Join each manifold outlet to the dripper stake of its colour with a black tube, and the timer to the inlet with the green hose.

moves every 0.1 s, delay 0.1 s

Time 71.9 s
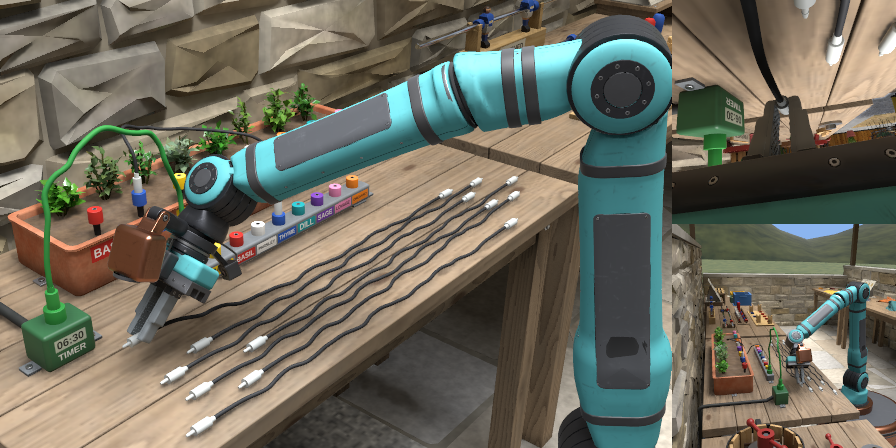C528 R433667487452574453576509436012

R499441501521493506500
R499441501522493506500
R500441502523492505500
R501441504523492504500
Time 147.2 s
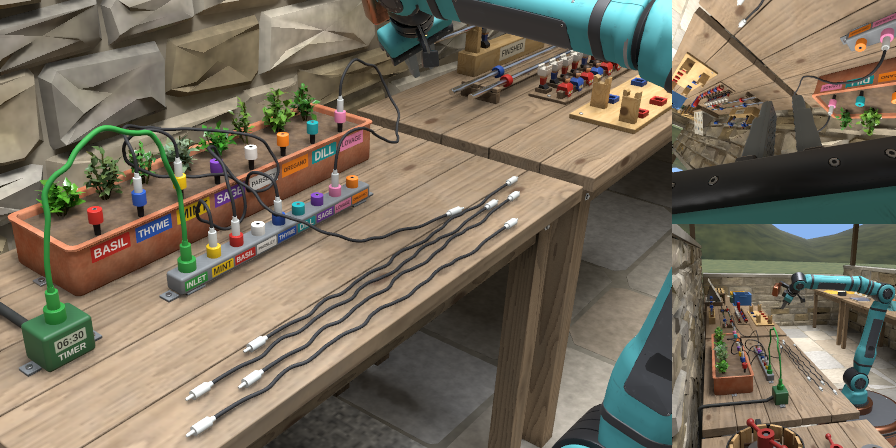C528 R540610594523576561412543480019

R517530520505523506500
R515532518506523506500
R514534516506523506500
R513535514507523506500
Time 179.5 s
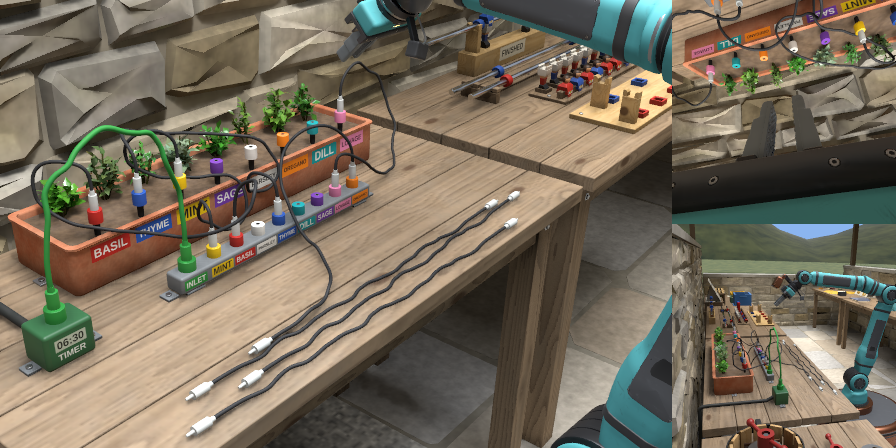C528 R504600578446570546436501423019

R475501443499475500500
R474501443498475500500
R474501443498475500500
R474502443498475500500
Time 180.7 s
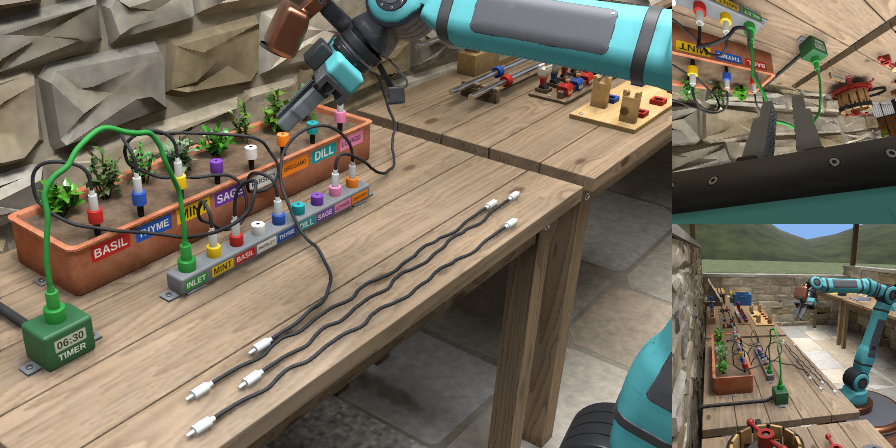C528 R481612522430570489516501401019

R485553468499475500500
R486556472499475500500
R488557474499475500500
R488559477499475499500
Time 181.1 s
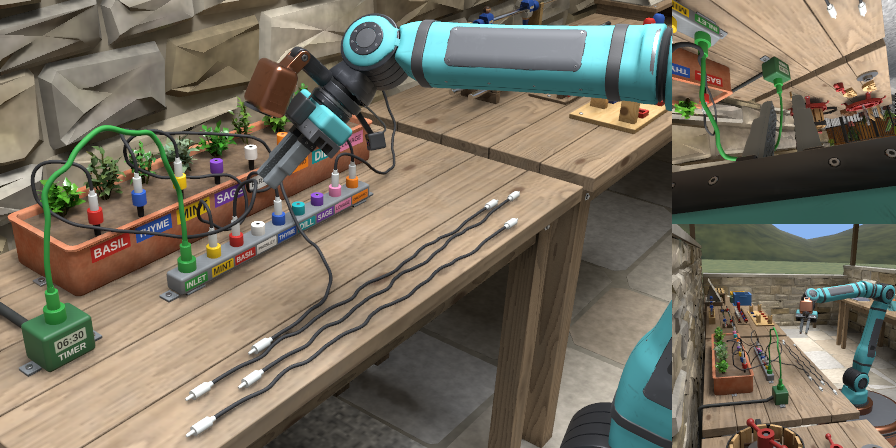C528 R476629511436570469544501410019

R489559478499475499500
R490561479499476499500
R492562481499478500500
R494561485500483500500
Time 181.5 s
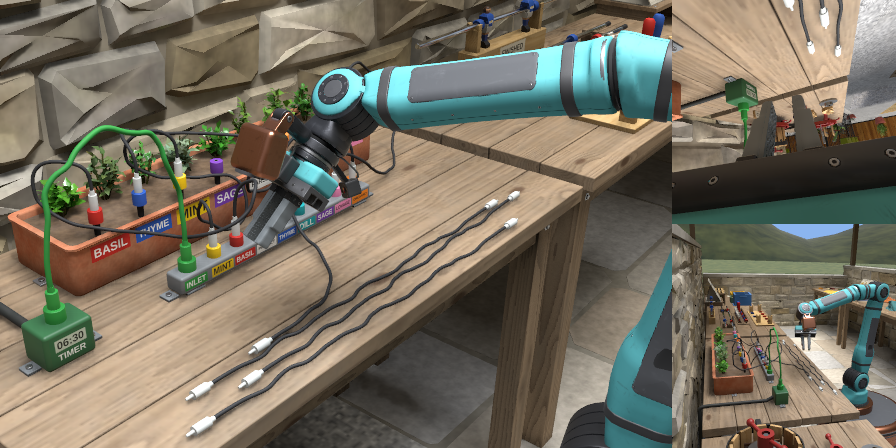C528 R472649503448570452568500426019

R495558490500489500500
R497548495500494500500
R499537498
R500522500
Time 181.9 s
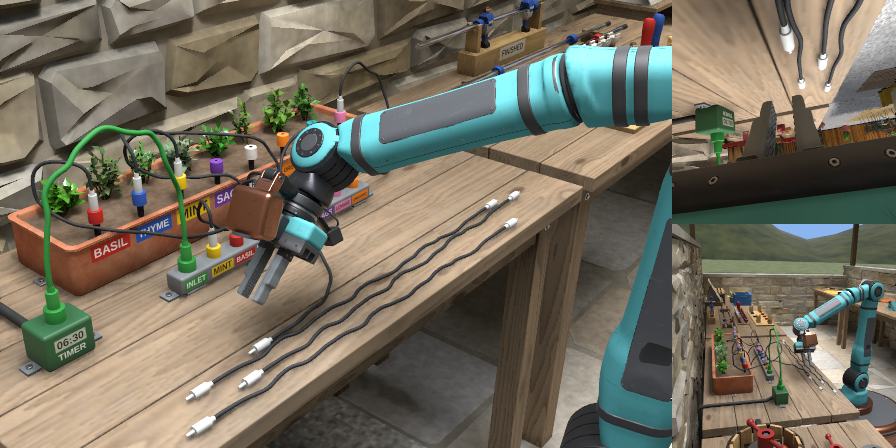C528 R471668499454570446577501436019

R500511501
hold
hold
hold
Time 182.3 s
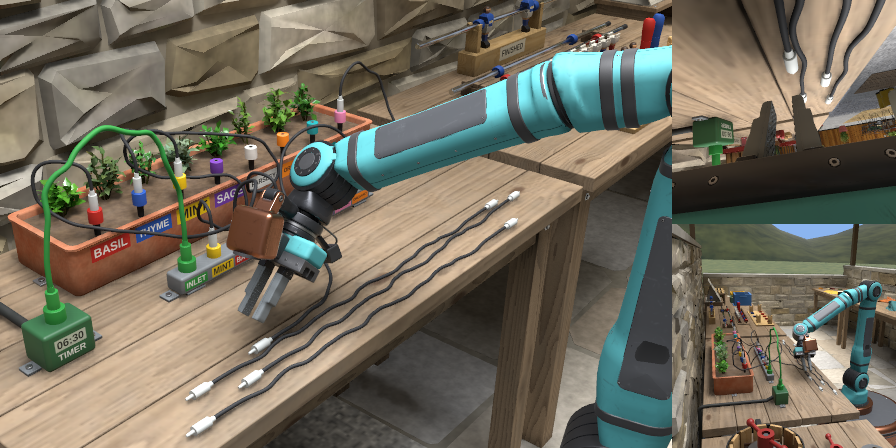C528 R471672499454570446577501436019

hold
hold
R500500501
R500499501
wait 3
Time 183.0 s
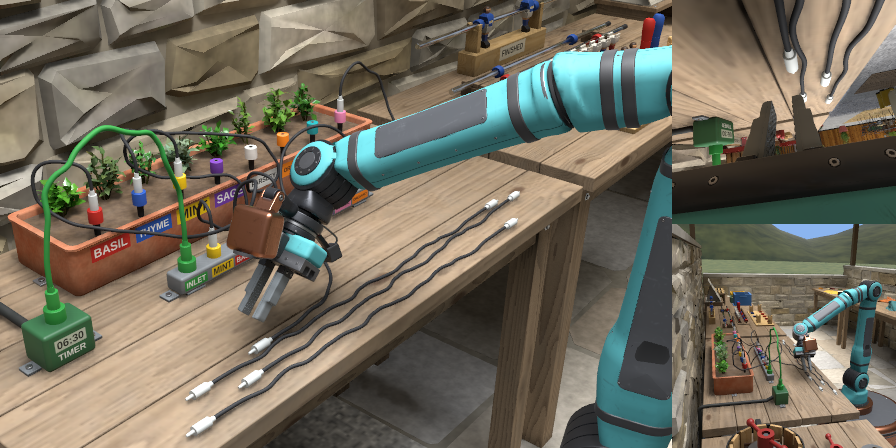C528 R471672500454570446577501436019

R503506499
R505512497500500499500
R508517495
R507518495
R506518496
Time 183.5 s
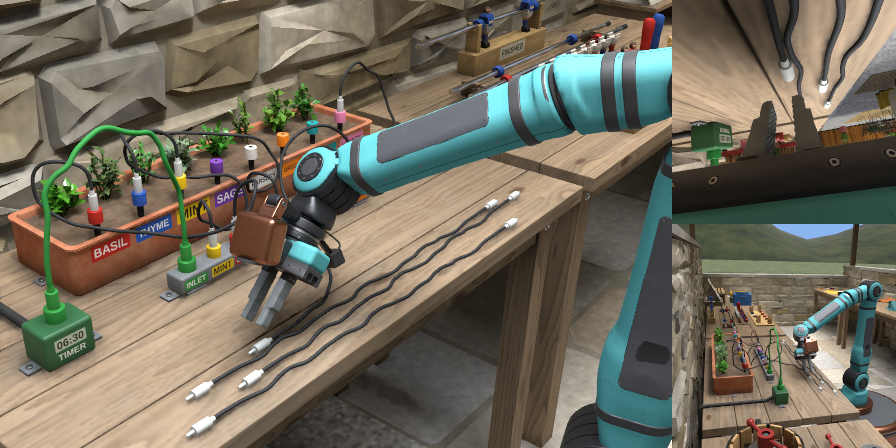C528 R473675498455571446577500436019

R502518498
R497514503
R493510506
R492505508
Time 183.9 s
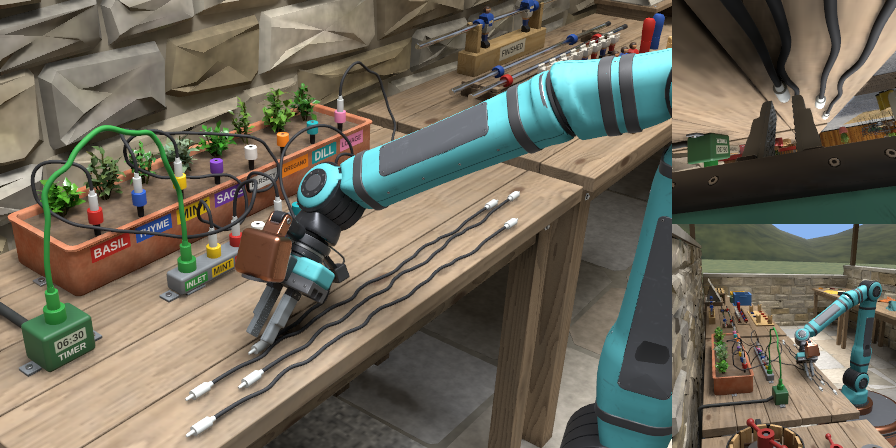C528 R473681498455571446577500436019

R493504507
R495504505
R497506503
hold
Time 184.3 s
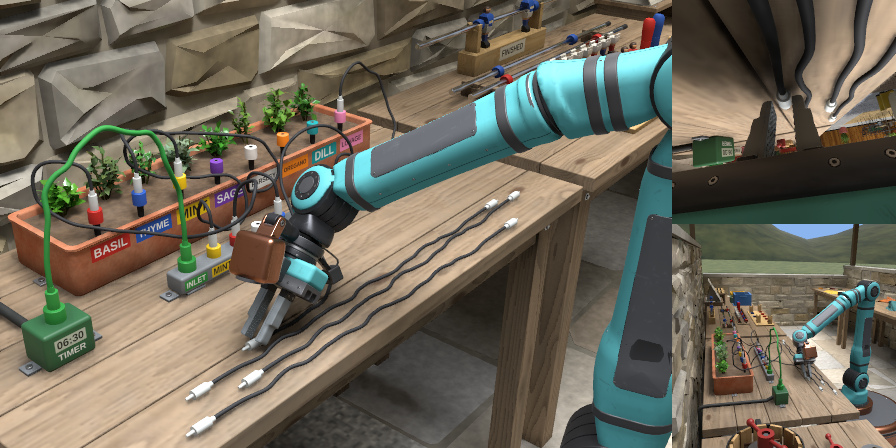C528 R471682500455571446577500436019

R499504501
hold
R500502500500500500497
hold
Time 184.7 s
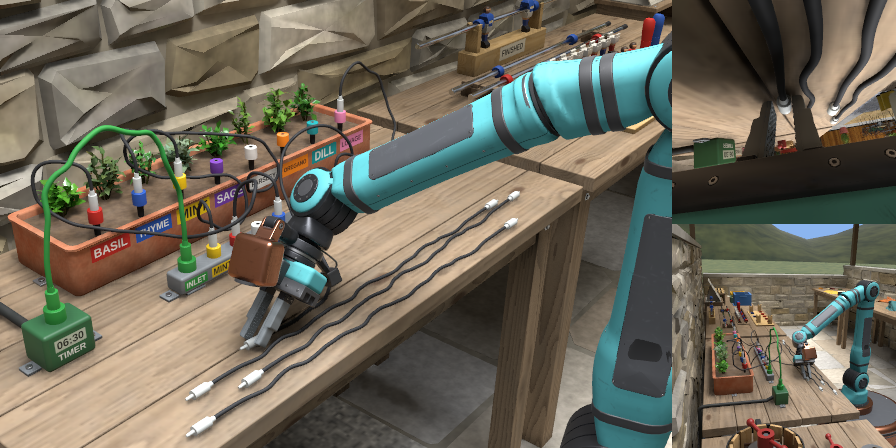C528 R471683500455571446577500436019

R500501500499500500482
hold
hold
hold
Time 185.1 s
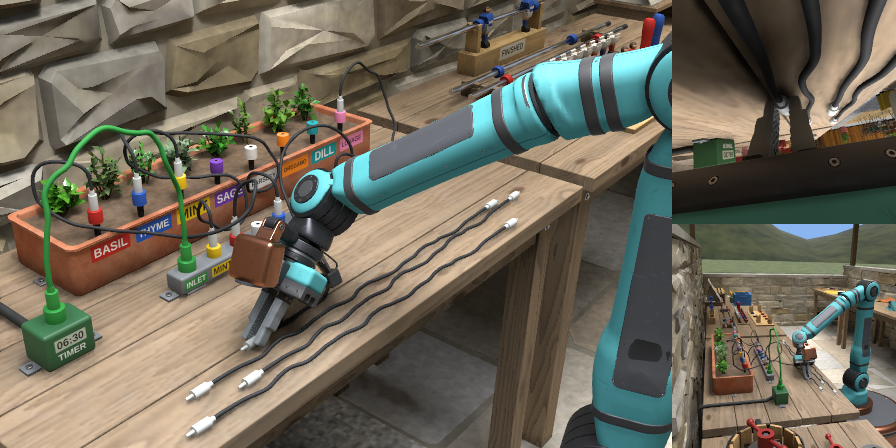C528 R471683500455570445577500436012

R500489501
R500477501501500499500
R499460501503500498500
R499449501504499497500
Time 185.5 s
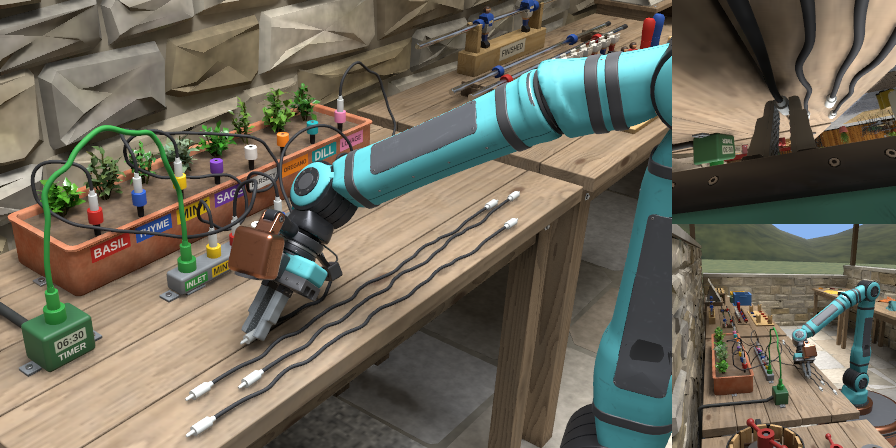C528 R471677500455571446577500436012

R499440501507497495500
R500437501509496493500
R499435501511496491500
R499434501511496491500
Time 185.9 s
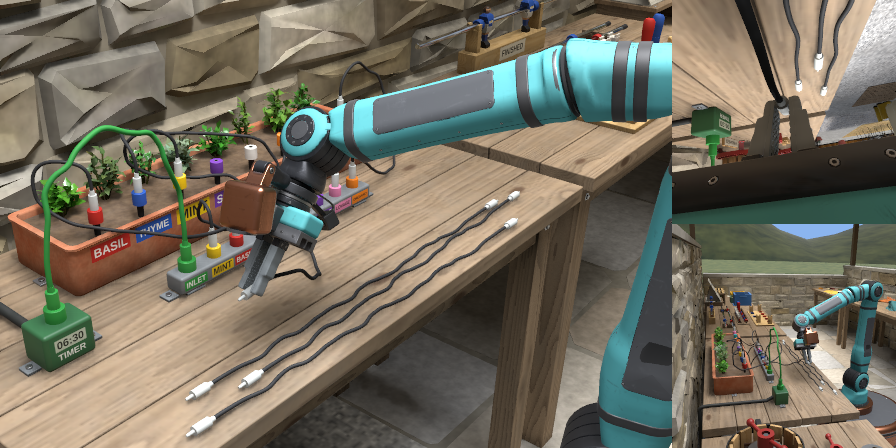C528 R471656500463579452579500439012

R499434501512496491500
R500434503512496491500
R500435507513496491500
R500436514512496491500
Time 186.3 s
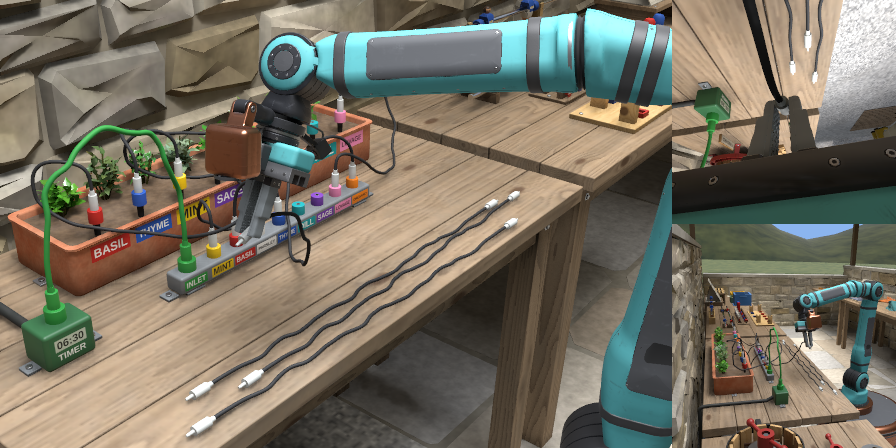C528 R471633500474589463582500443012

R500441526513496491500
R501447539513496491500
R503459553514495491500
R503472563514495491500
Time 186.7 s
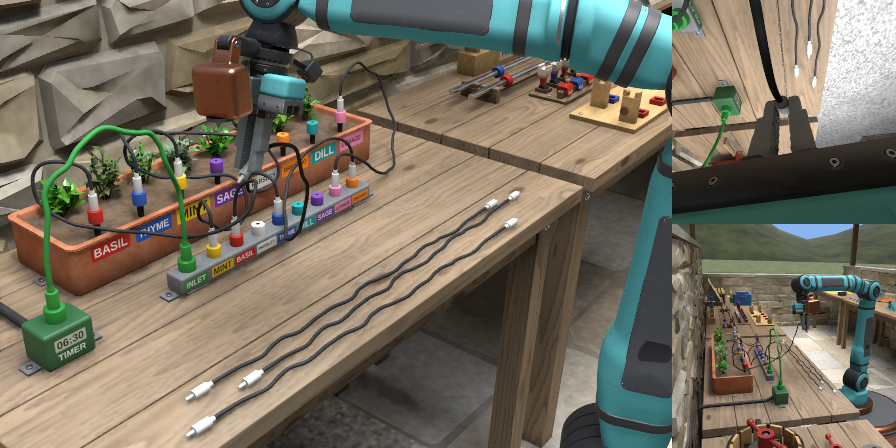C528 R472614511485596476585500447012

R504485569514495491500
R504494572514496491500
R504499574515496491500
R503501575515495491500
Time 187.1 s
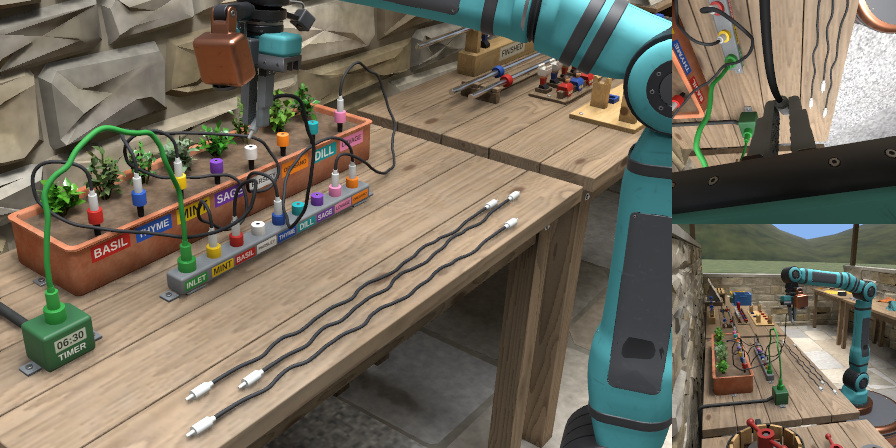C528 R473609534495599491587500451012

R504502575516495491500
R504502575516495492500
R504502575516495492500
R504502575516495493500
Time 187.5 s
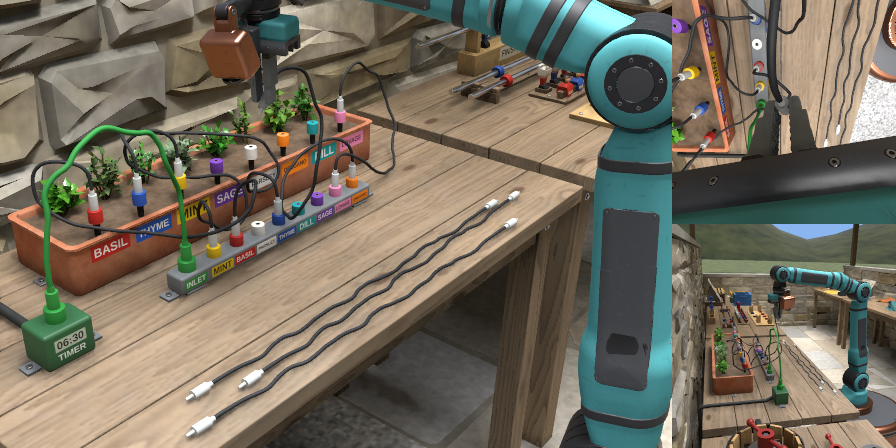C528 R475609559505599509590500456012

R503503575516495493500
R504502575516495493500
R504502575516495493500
R504502575517495493500
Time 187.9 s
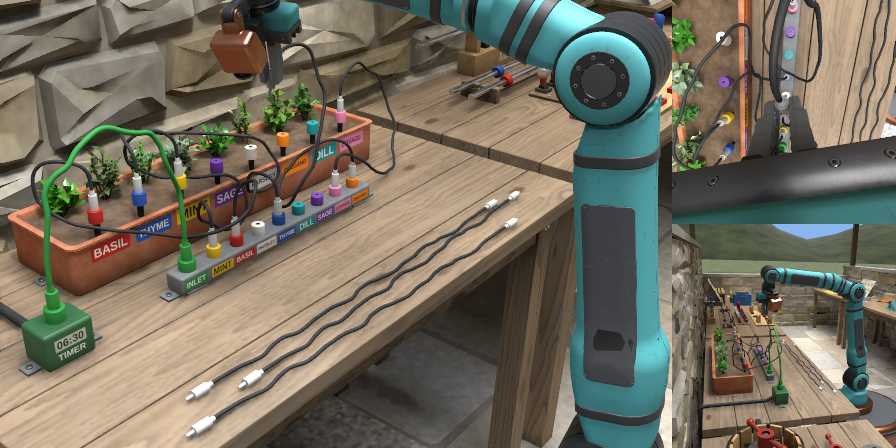C528 R476609584511596527592500461012

R503503575517494493500
R503504575517494494500
R503507574516494494500
R504513572516495494500
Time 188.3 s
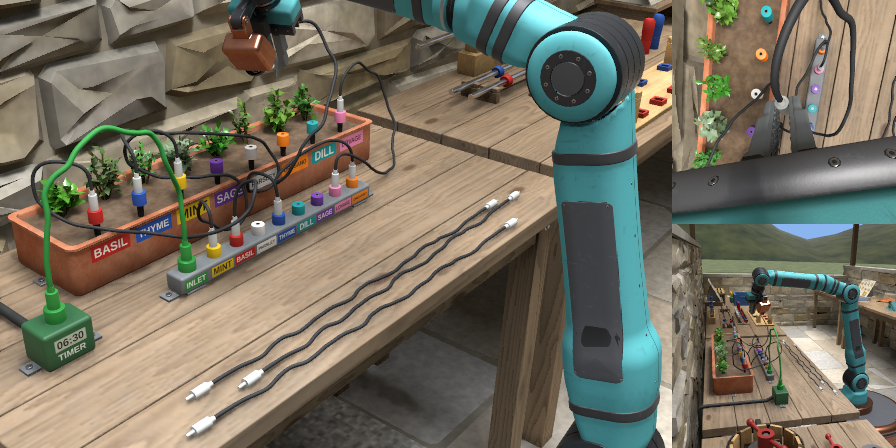C528 R477609609516588545594500467012

R504524567516495494500
R503536560516495495500
R502549547515495496500
R501558534513496496500
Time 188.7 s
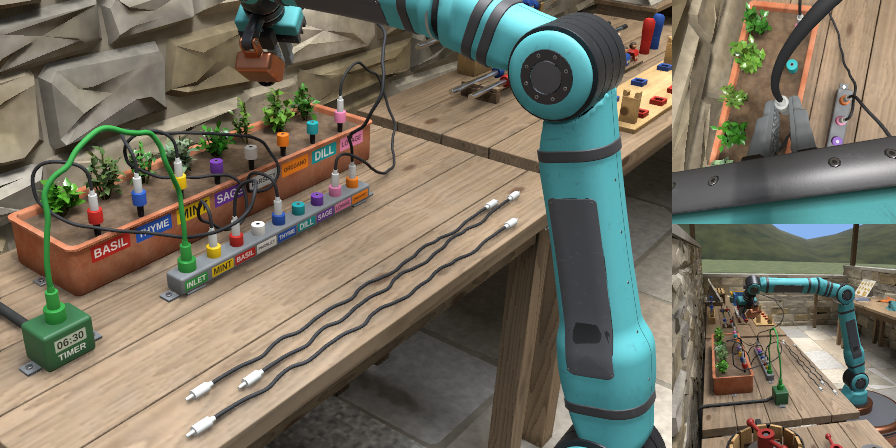C528 R479619629518577561596500471012

R500562519509497497500
R500559509
R500549503502498500500
R500537501
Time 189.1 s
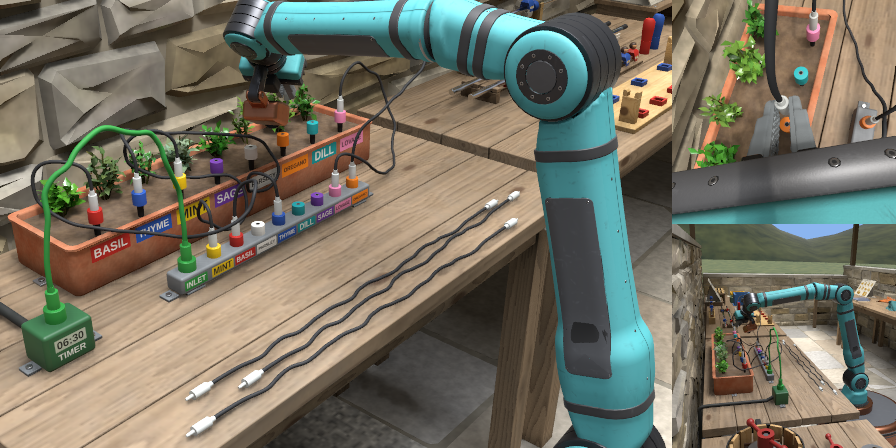C528 R479638634519571568596500474012

R499523500
hold
hold
hold
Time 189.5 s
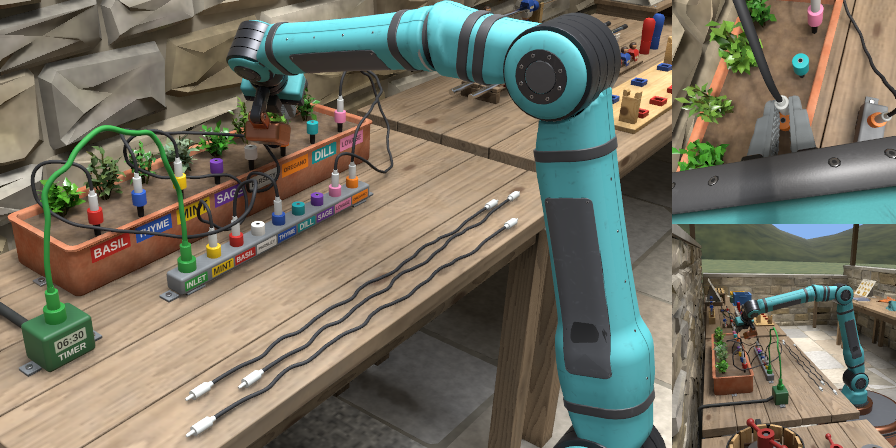C528 R479643634518571568597500475012

hold
hold
hold
hold
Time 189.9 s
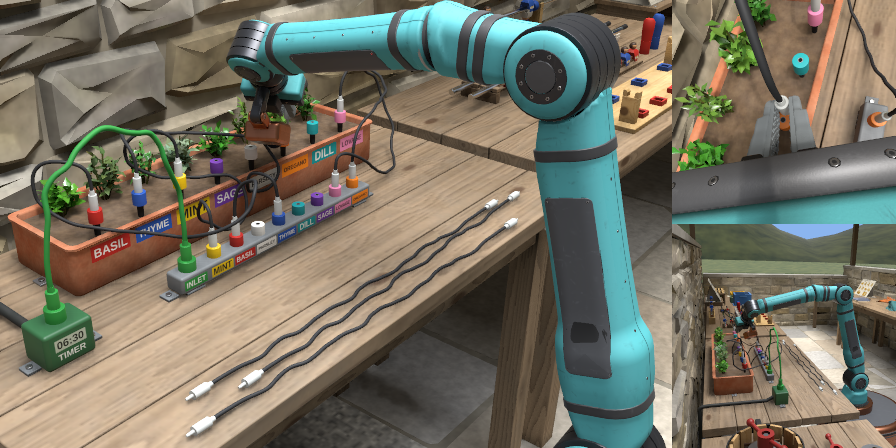C528 R479643634518571568597500475012

hold
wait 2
R496506501
R493510500501500500500
R491514500502500500500
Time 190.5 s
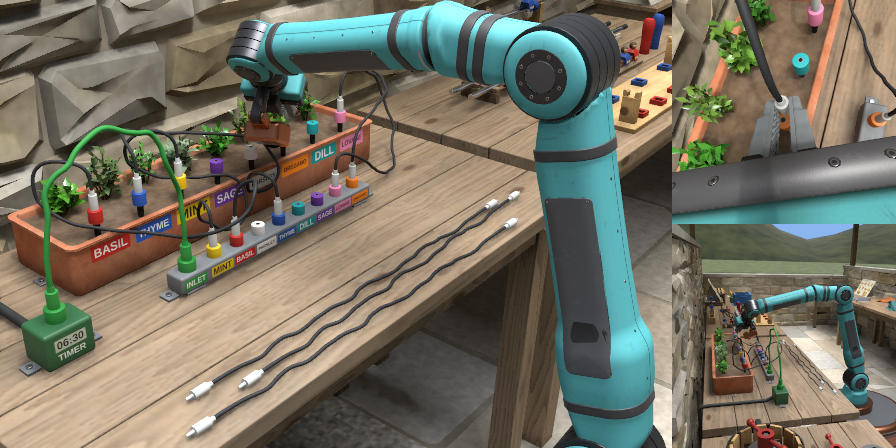C528 R478644634518571568597500475012

R493513499
R496510499
R498507500
R499506501
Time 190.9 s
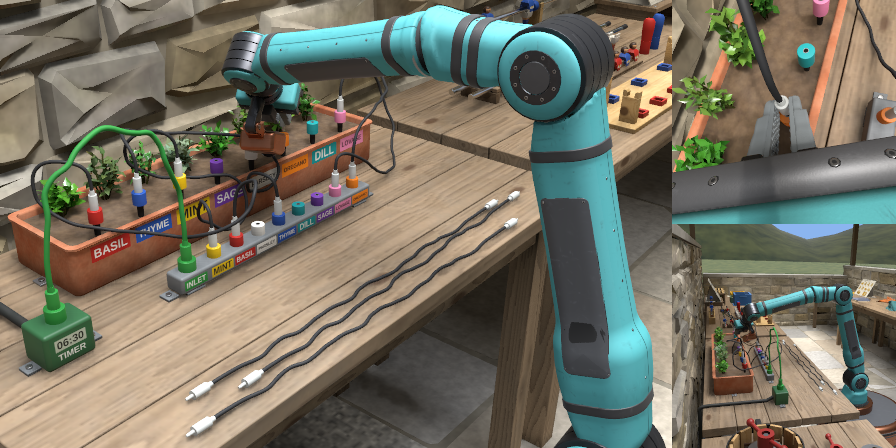C528 R476647634518570570597501474012

R499506501
R499508501
R499509501499500500500
R500513503498500501500
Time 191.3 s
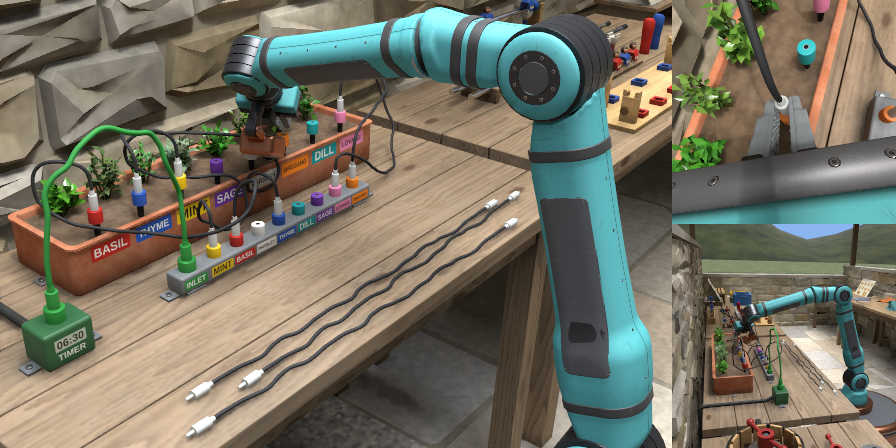C528 R476649634518570570597501475012

R500517504497500501500
R500522504496500501500
R500524505496500500500
R500527506495501500500
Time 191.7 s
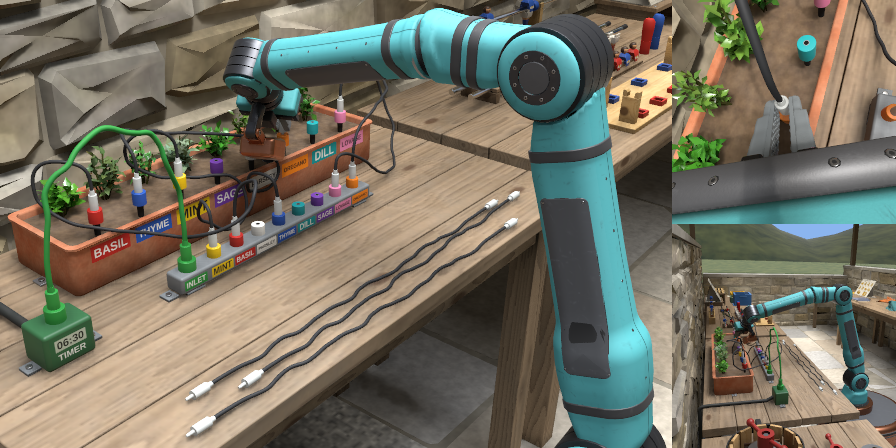C528 R476650634516570569597502475012

R500527506
hold
R500522506
R500513504498500500500
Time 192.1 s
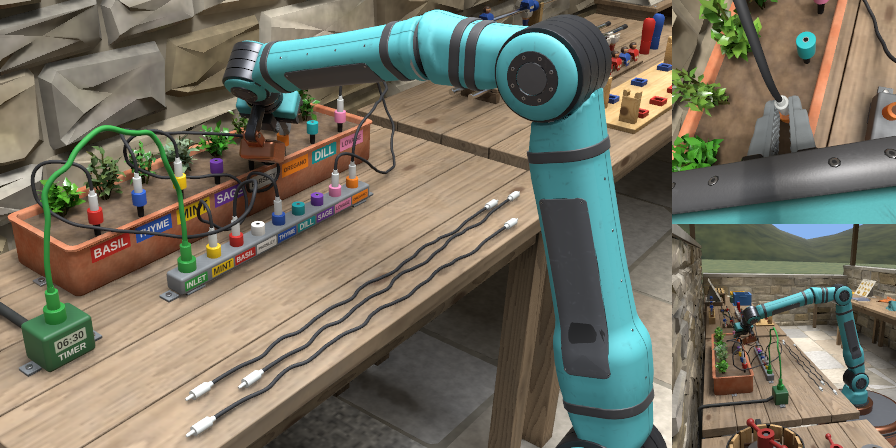C528 R476651634517570569597501474012

R499504501501500499500
R499501501
R499499501501500500500
hold
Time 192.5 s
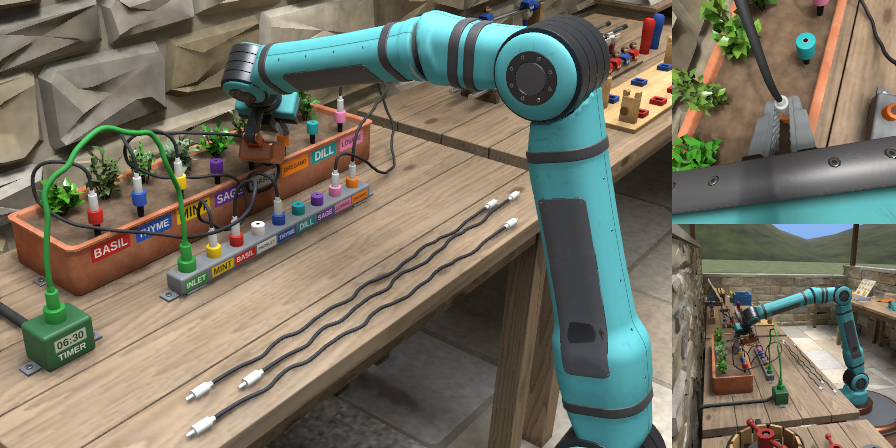C528 R476651634518570569597500474012

hold
R499499501501500501510
hold
hold
hold
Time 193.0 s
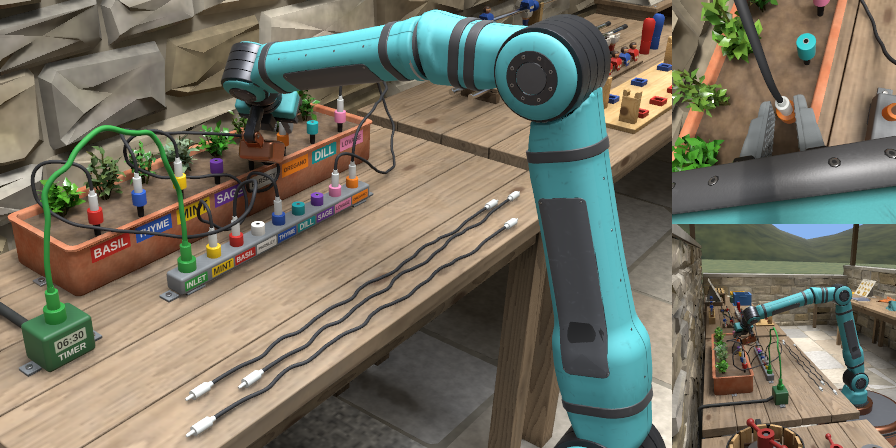C528 R476651634518569570596501474022

R499500499
R498492492
R495482482
R492470470499500500500
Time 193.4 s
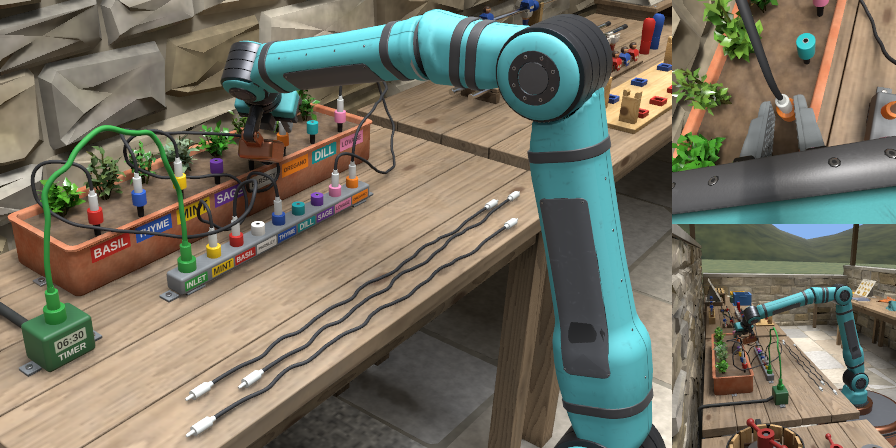C528 R475648631518569570597502474022

R490463462498500500500
R489457457494501501500
R490455456490503502500
R490452457487504503500
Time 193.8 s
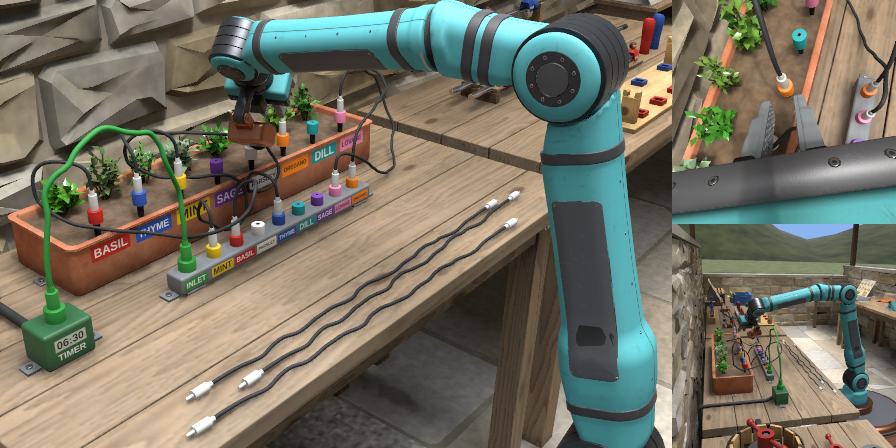C528 R472635617518573566596501473022

R491450457485505504500
R492450456484504505500
R493452454484505505500
R494460448484505505500
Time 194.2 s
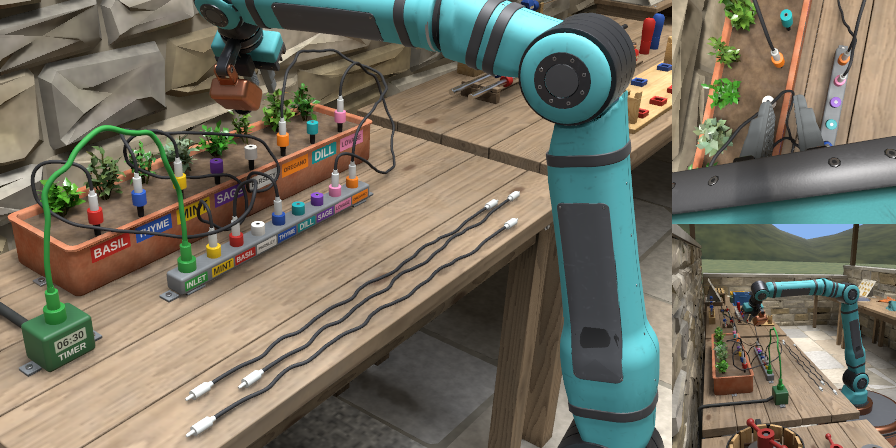C528 R470617602516584551595501468022

R493469442484505505500
R492479436483505506500
R492486432483505506500
R492492430483505507500
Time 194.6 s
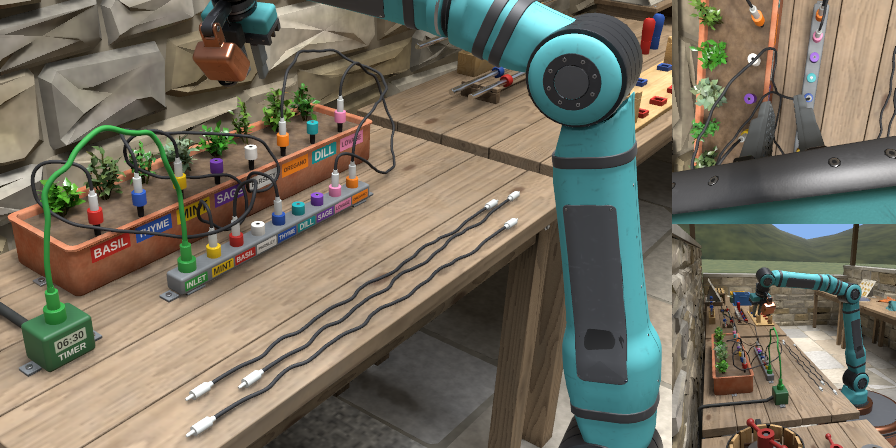C528 R467608581513593534593501462022

R492497429483505507500
R492500429483505507500
R492502429483505507500
R492502429484505507500
